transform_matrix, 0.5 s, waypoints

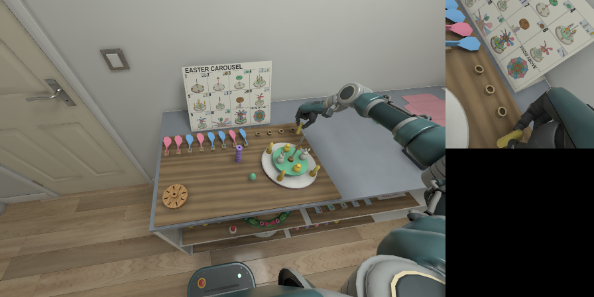R 600 -439 112, 0 -1 -100, 87 49 0, 1, tips 15 36 124, 16 60 125, 7 44 66, -9 41 57, -21 41 52. Base. Camera 128 -18 618, 61 -9 -79, -15 -99 0
matrix: -0.494 0.869 0.005 0.600 0.869 0.494 -0.013 -0.439 -0.014 -0.002 -1.000 0.112; gripper: 0.001; thumb: 0.015 0.036 0.124; index: 0.016 0.060 0.125; middle: 0.007 0.044 0.066; ring: -0.009 0.041 0.057; little: -0.021 0.041 0.052
base: 0.000 0.000 0.000

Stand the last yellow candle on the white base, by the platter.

matrix: -0.495 0.869 0.001 0.536 0.869 0.495 -0.007 -0.421 -0.006 -0.003 -1.000 0.106; gripper: 0.000; thumb: 0.016 0.047 0.121; index: 0.018 0.049 0.122; middle: 0.007 0.045 0.063; ring: -0.010 0.043 0.056; little: -0.022 0.042 0.051
base: 0.000 -0.001 0.000
